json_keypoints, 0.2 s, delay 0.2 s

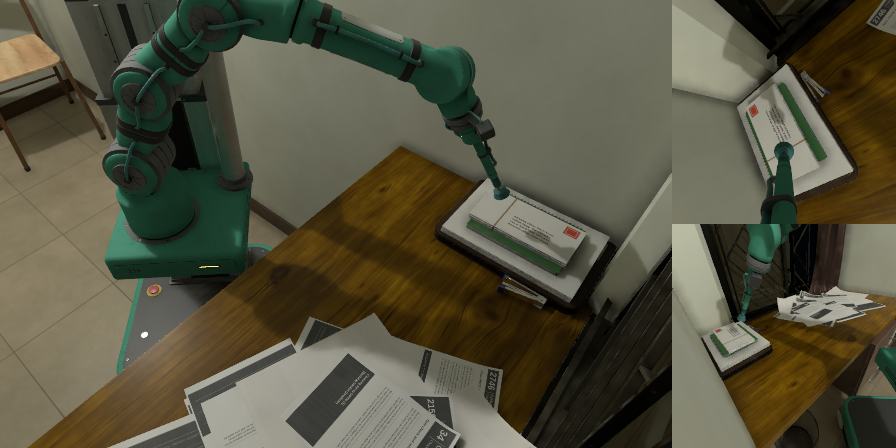R 188 746 150, 9 51 -85, 40 -80 -44, 40. Camera 873 355 833, -67 5 -74, 7 100 0
{"arm": {"points": [177.7, 684.8, 252.8, 176.6, 770.5, 163.6, 200.4, 722.2, 137.1]}}

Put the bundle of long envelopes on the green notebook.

{"arm": {"points": [165.2, 613.5, 266.7, 166.5, 712.0, 191.9, 191.1, 668.3, 158.9]}}
